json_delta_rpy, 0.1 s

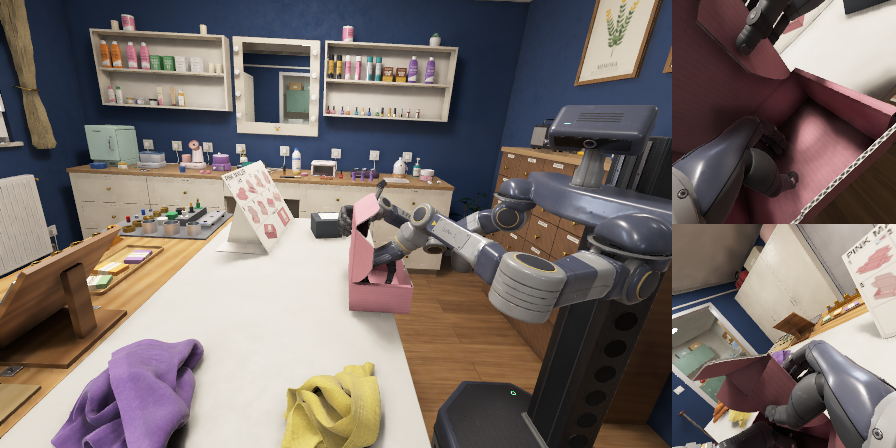R 614 -71 964, -2 99 -14, 98 4 17, 34, tips 15 8 124, 21 59 125, 4 54 126, -13 51 122, -27 53 109. L 541 9 818, 0 -1 -100, -97 22 0, 36, tips 15 -22 125, 20 -73 126, 4 -73 125, -12 -73 122, -27 -75 109. Base. Camera 667 796 1251, 0 -95 -32, -100 -1 5

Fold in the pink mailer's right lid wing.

{"right": {"grip": 0.00, "thumb": {"thumb_x": 2.0, "thumb_y": 14.7, "thumb_z": -4.0}, "index": {"index_x": 0.0, "index_y": -6.8, "index_z": -3.0}, "middle": {"middle_x": 0.9, "middle_y": -2.8, "middle_z": -1.7}}, "left": {"grip": 0.34}}
